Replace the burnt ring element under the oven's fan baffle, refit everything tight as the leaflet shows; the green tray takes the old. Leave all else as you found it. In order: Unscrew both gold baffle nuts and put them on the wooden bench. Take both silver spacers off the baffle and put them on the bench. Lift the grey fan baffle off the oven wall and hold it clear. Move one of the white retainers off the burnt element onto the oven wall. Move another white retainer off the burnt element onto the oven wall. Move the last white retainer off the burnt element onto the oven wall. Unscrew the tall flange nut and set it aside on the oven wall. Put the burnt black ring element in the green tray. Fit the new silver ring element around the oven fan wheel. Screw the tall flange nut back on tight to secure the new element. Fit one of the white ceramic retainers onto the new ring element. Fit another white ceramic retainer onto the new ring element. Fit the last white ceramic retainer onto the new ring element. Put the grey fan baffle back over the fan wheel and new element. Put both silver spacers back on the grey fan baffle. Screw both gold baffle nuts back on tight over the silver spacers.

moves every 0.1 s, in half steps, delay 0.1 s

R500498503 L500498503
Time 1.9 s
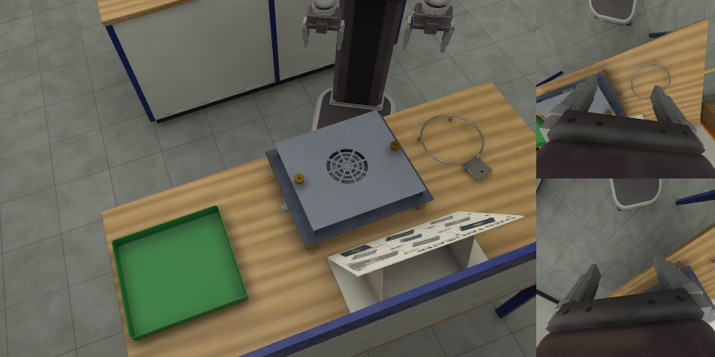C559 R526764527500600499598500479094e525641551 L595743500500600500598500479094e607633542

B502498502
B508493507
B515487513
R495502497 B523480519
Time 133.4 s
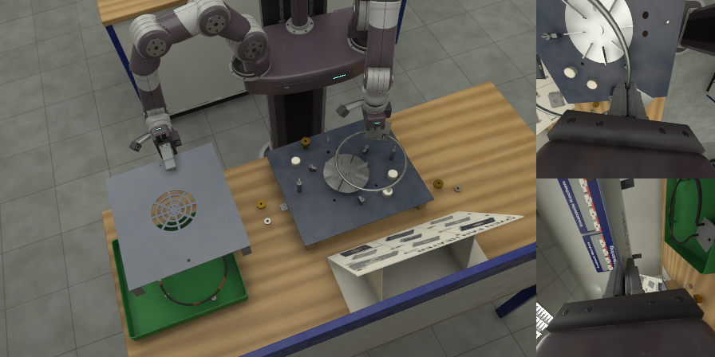C559 R416764415533494406502600494008e412701478 L550774448503600500486501599007e556666493

L414498508497456503500
L414506508498456501500
L422516508498456501500
L436534506497454503500
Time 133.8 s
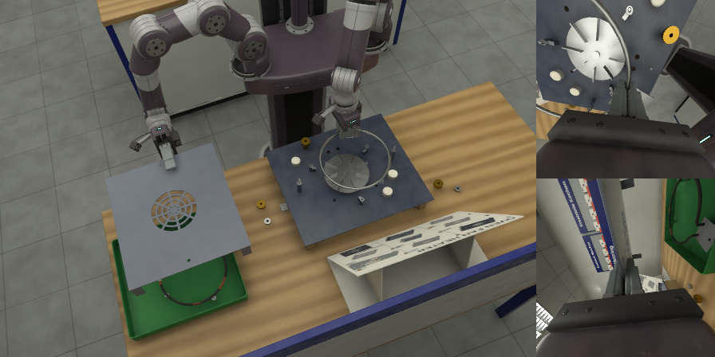C559 R416764415533494406502600494008e412701478 L531776449504600500453501588007e547668492

L454548505497458503500
L476558505497472503500
L493558504497486503500
L501544502
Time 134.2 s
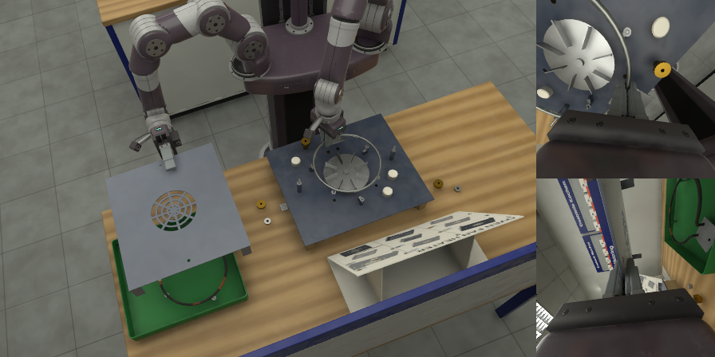C559 R416764415533494406502600494008e412701478 L525789449502600500435501576007e541675485

L503526503
L503510503499500498500
hold
hold
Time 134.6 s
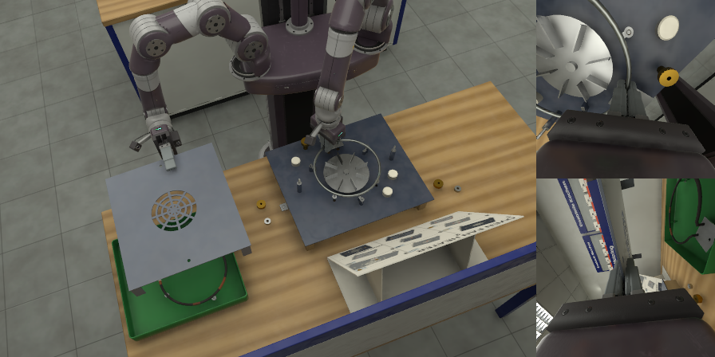C559 R416764415533494406502600494008e412701478 L525792449502600500434501575007e541677483

hold
L501500502497500500500
L501502502
L501504502496498498500
L504506502
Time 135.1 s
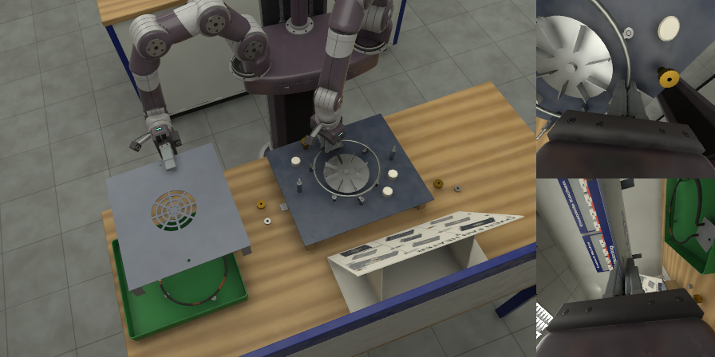C559 R416764415533494406502600494008e412701478 L525793449502600498434503575007e540678483

L503508503497500500500
L503508503
L501508502
L501506502
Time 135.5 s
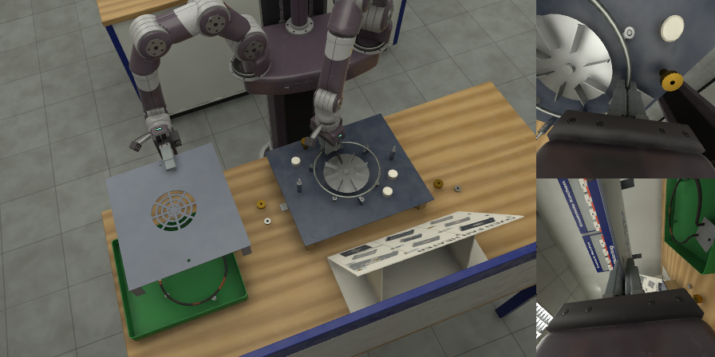C559 R416764415533494406502600494008e412701478 L525796449502600498434503575007e540679482

L503506503
L503506503
L501506502
L501504502
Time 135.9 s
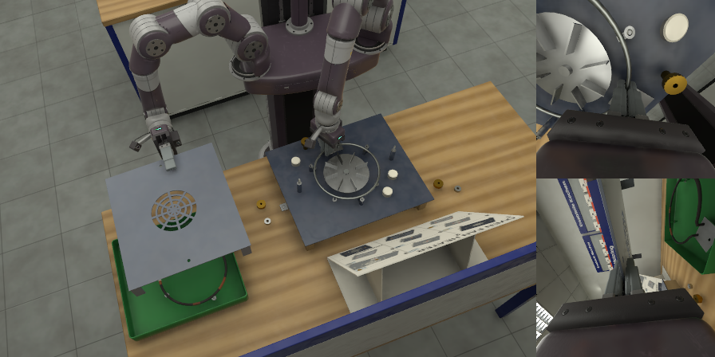C559 R416764415533494406502600494008e412701478 L525798449502600498434503575007e539680481

hold
hold
L503500503500500500512
hold
hold
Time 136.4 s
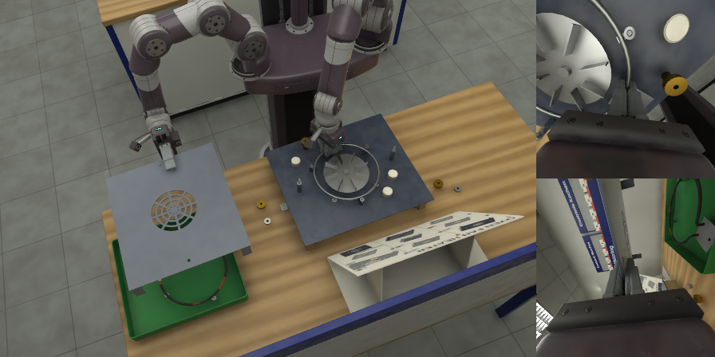C559 R416764415533494406502600494008e412701478 L525798449502600498434503575019e539681481

hold
L503494503
L503486503
L503474503
